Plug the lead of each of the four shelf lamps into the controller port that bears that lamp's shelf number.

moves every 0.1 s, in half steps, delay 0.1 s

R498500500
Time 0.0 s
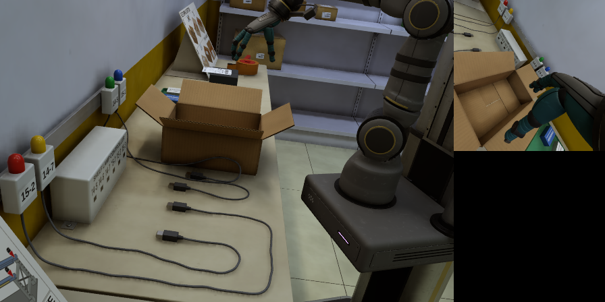C526 R527552504500600500404500472081t513490603i518589604m503590605e607511461

B502503494
B507509479
B514517461
B518522448
B518522447
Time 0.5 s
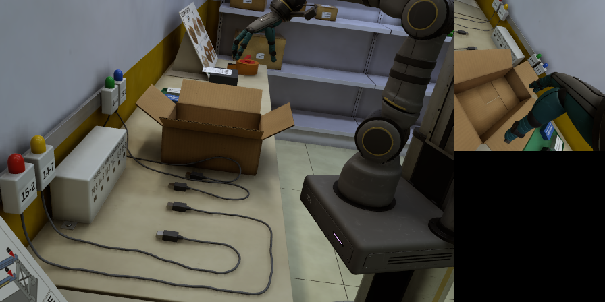C526 R528552506500600500402500481081t513490603i518589604m503590605e604511455

B515518456
B509510475
hold
hold
hold
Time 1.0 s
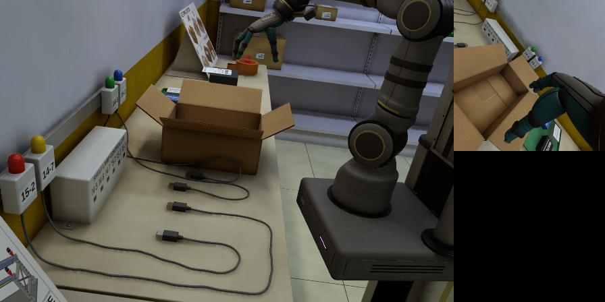C526 R529552507500600500401500489081t513490603i518589604m503590605e601511451

hold
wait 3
Ri499500500m500492500
Ri497500500m500471494
Ri496500500m501454476
Ri496500500m502459464
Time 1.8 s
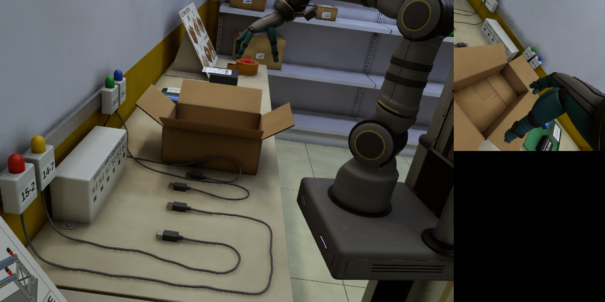C526 R529552507500600500401500489077t513490603i516589604m503568602e601511451

Rm503478468
hold
Rm500498493
Rm500500495
Rm500500497
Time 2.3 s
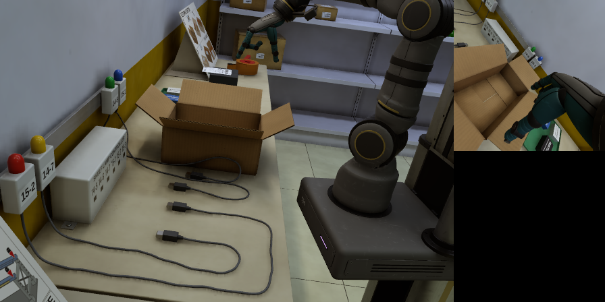C526 R529552507500600500401500489061t513489603i513589604m505536565e601511451

hold
Re489500491
hold
Re483500488
hold
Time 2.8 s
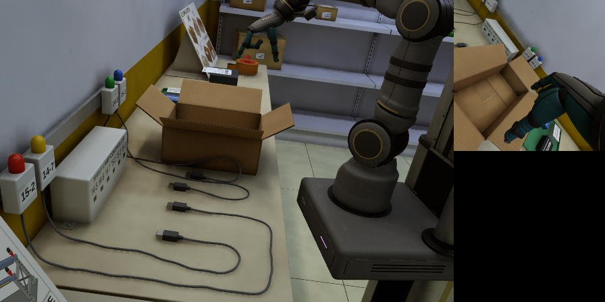C526 R529552507500600500401500489061t513489603i513589604m505536563e599511449

R495500488498506502500t500505501i500491501e490500479
R488500465494518505500t500510501i500485501
R482500444493532507500t500512501i500485501
R476502430491540509500t500513500i500487500
R474502426489544509500t500512500i500487500
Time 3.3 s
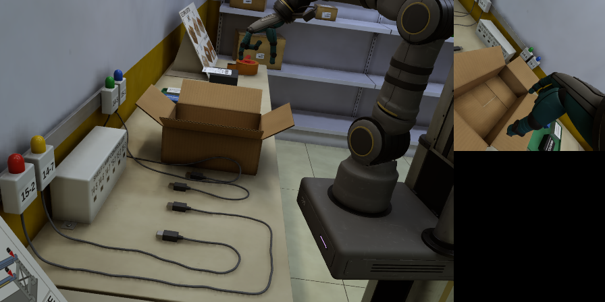C526 R527552501497600497400497501042t513500605i513573605m505536563e601512440

R474504424489544511500t500512500i500489500
R474506424489544511500t500511500i500495500
R476506424489542511500t500501500i500498500e522530425
R476508426487542509500t500510498i501487497m500500498e516534426
R474508426487542509500t500502500i500499500m499500500e503542417
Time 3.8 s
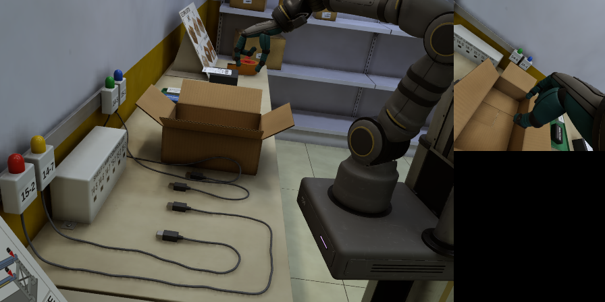C526 R521553482486599492407490537020t513515604i513558605m505536562e607518424

R474510426489542511500i500501500m500500501e497550414
R474512426489542511500t501510498i501493498m500500499e493556412
R474516426489542509500t500501500i500502500m500501500
R472518429489542509500m500500501
R472520429489544509500m500500501
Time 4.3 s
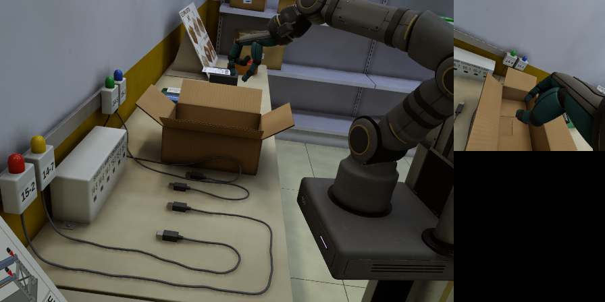C526 R515555468476597490423488562012t513521604i513556604m505537562e606529407

R472524431487544511500
R472526431487542511500
R473530433487542511500e482580446
R473534434489542509500e483576454
R473540436489544509500e490562467
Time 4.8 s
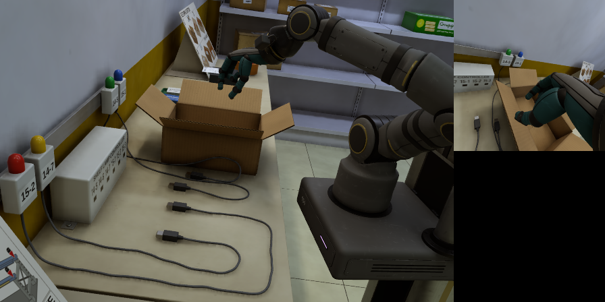C526 R509561452465593491448489585017t513518604i513560605m505537563e603546394

R474546440489542509500e500542480
R474552444487542511500e501530488
R475556452487542511500e497522490
R476562460487544511500e491516493
R479556472491538509500e489508495
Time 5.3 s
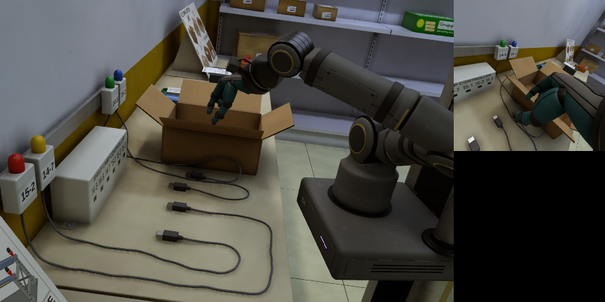C526 R503572440456590496478493597017t513518604i513560605m505537563e602553390

R486538485
hold
R498502502498502500500
R500500502
hold
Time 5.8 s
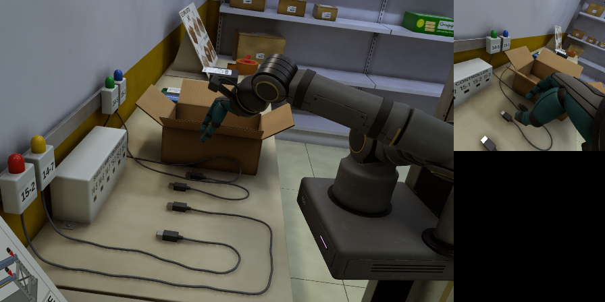C526 R501578437453588500492496600017t513518604i513560605m505537563e601554390

hold
R494526503498506502500e498496502
R488556505496514502500e492492503
R483588510494522505500e485482506
R484600518492524505500e474490503
R487600526494518505500e474500499
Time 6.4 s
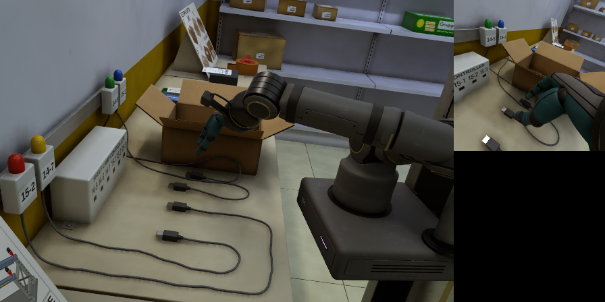C526 R499590439451587502503499600017t513518604i513560605m505537563e599552391

R491592533
R496576535498504502500
R499560532
R500536522
hold
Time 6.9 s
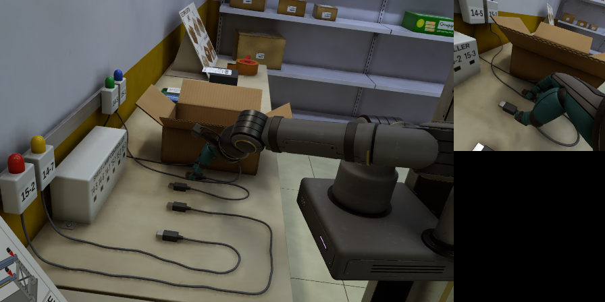C526 R498606445450586503507500600017t513518604i513560605m505537563e594554390

hold
R500500502
hold
R496502502
R482512504
R470522505
R466532506e456504503
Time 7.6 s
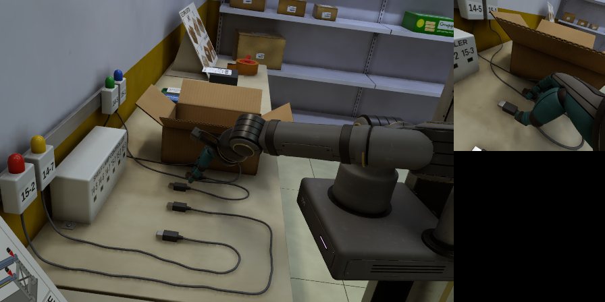C526 R496608446450587503507500600017t513518604i513560605m505537563e591554390

R470536505t500503500i500499500e462498504
R480534504500500500500t500505500i500497500e474498503
R488530503t500505500e482504502
R496518502t500504500i500497500e492504501
Rt500504500i500497500
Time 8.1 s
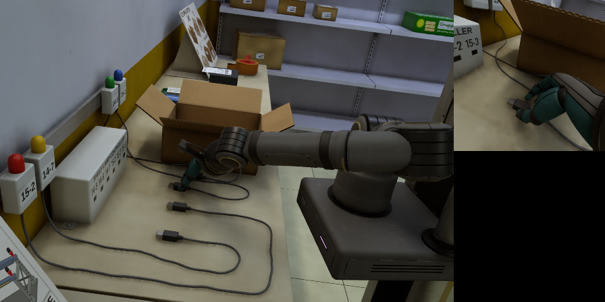C526 R492615446450587504508500600010t513524604i513557605m505537562e586555390

hold
Rt500503500i500497500
Rt500504500i500497500
Rt500504500i500497500
Rt500499500i499500500
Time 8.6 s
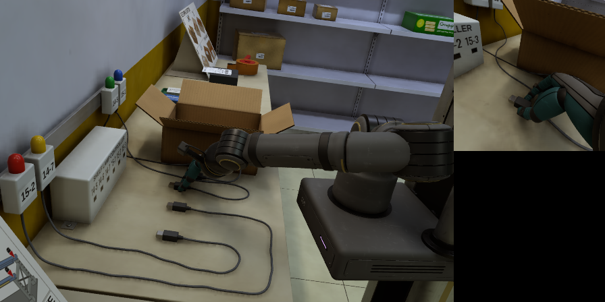C526 R492615446450587504507500600005t513528605i513554605m505537562e586555390

Rt500503499i500497499m500500499
Rt501507498i501493498m500500497
R498500502t501511496i502491497
Rm500500497
Ri501491497m500500497
R498500502t500509497
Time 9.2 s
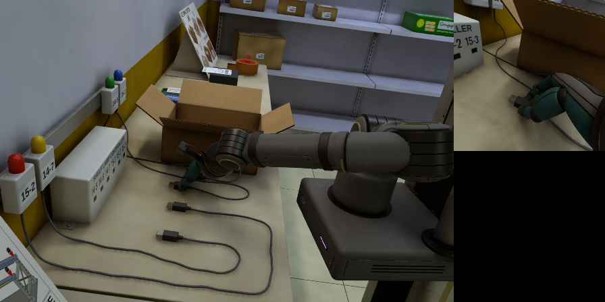C526 R492615446450587504507500600003t513529604i514553605m505537559e586555390

Rm500500497
hold
hold
R492476499m500500498
R481454496502500500500
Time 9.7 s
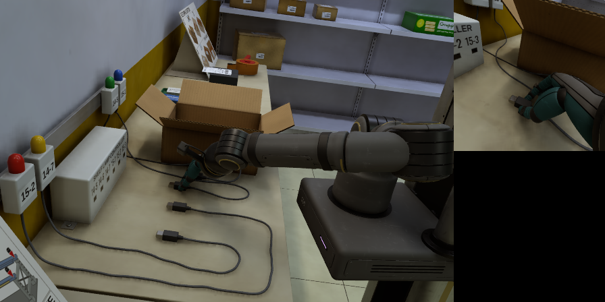C526 R492615446450587504507500600003t513529604i513553605m505537555e586555391

R456440485
R431444477504500500500m500501498
R411460473504500500500
R403478474504500500500e423512518
R410496481e426506524
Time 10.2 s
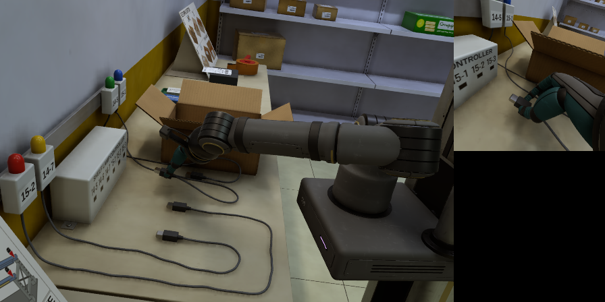C526 R479605442450587506508498600004t513529604i513553605m505538553e576556393

R420506486502498502500
R437510495500498502500
R452510499e458508519
R470506501
hold
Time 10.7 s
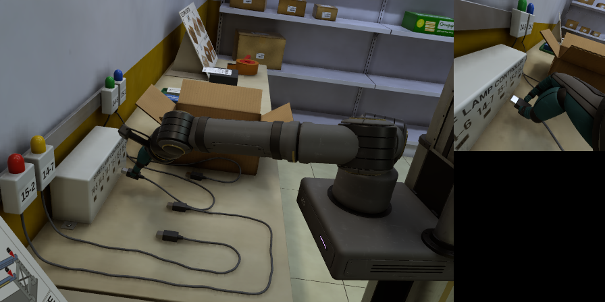C526 R464606440450587507507496600004t512529604i513553605m505538552e564557397

hold
hold
R496496502497500492500
R494492501496500482500
R490490503495502474500
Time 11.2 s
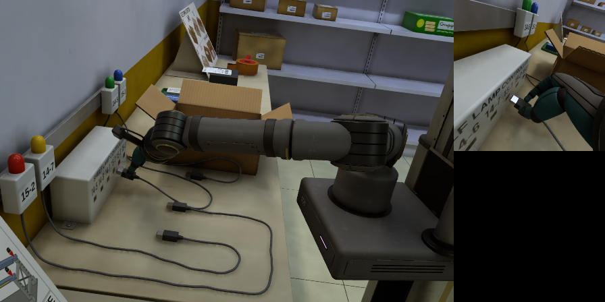C526 R463606440455589505507498600004t512529604i513553605m505538552e562557399

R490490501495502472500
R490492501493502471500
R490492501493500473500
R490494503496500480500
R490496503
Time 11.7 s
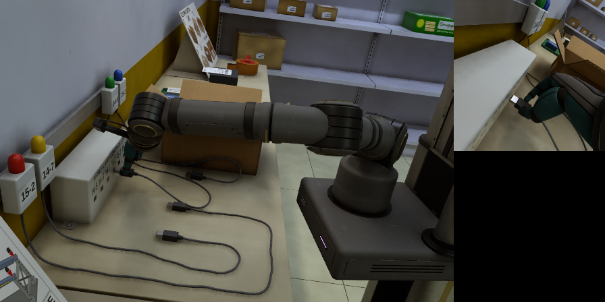C526 R461604440472596502508500600004t512529604i513553605m505538552e553555406

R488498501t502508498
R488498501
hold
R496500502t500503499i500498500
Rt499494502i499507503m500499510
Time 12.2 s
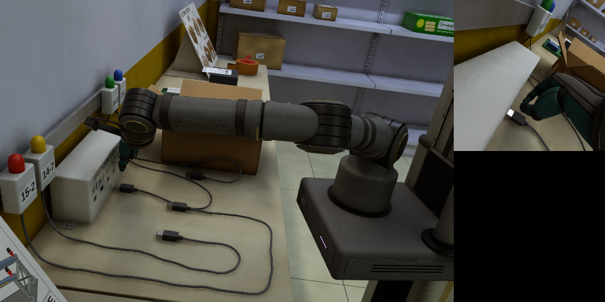C526 R460604440473596502508500600000t514535602i514546603m505538552e551556408

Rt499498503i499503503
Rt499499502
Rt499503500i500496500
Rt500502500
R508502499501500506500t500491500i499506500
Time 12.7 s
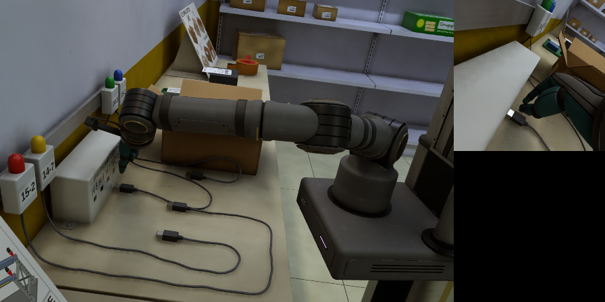C526 R460604440473596502508500600000t513534604i513547605m505537562e551556408

R518506498502500516500t500485500i499513500
R526514497501500524500t500486500
R526520497501500528500
R520526498501498528500
R512530499503500528500
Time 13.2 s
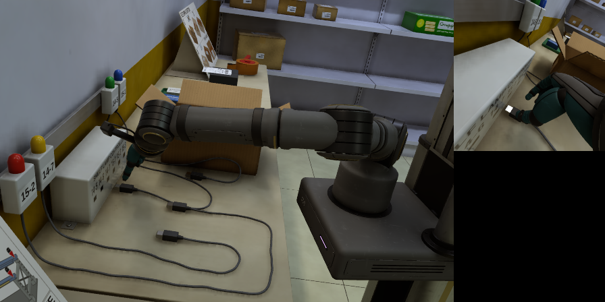C526 R463607439458591503507500600017t513519605i513560605m505537562e560556400

R504532500502500520500
R500534500501500512500t500503500i500499500e505512491
R496532502t500506500i500495500
R496530502t500506500i500495500
R498522502t500505500i500495500
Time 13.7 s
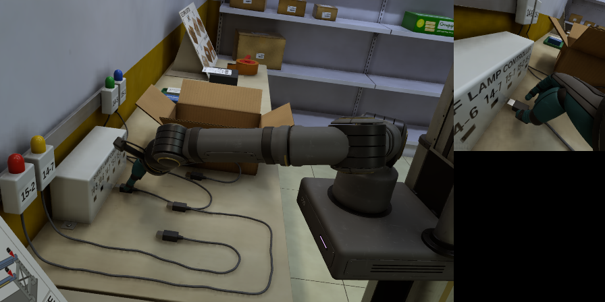C526 R463614439450586504507500600011t513523605i513556605m505537562e563559398

Rt500504500i500495500
Rt500504500i501495500
Rt500505500i501494500
Rt499502499i500497499
Rt500507497i501493497m500500499
Rt501512496i502489496m500500497
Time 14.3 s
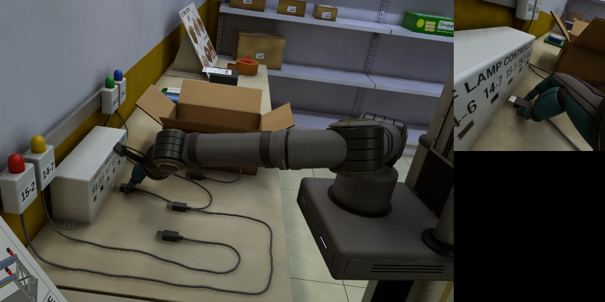C526 R463616439450586504507500600005t513526605i513551605m505537562e563560397

Rt500509498i501493498
R504490502t500506499i501495499m500500497e504486502
R510476503m500500497
R513462505
R511454507m500500497
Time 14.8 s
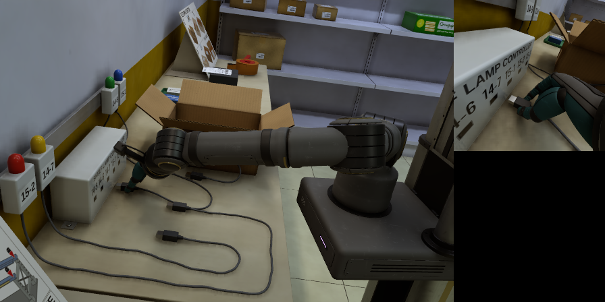C526 R464613439450586504507500600005t513527605i514552606m506537558e564557398

R499458510
R489466509
R487480507
hold
R496496502
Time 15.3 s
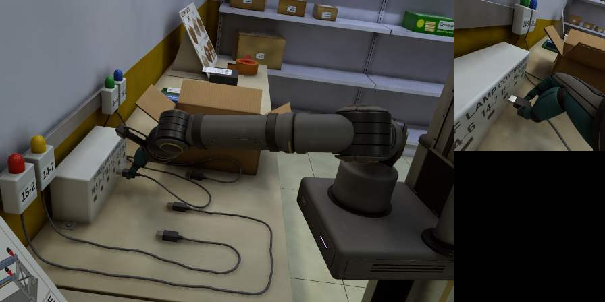C526 R464606440450587504507500600005t513527605i514552606m506537555e564554399

R498498502500498500500
hold
hold
R498500498500504498500
R494500499499506494500
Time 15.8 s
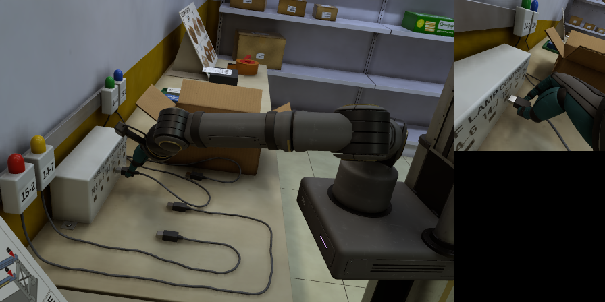C526 R463606441450587503506500600005t513527605i514552606m506537555e564554399

R490500499499506494500
R488500501
R490500501
R490500501t501506498i500494498
hold
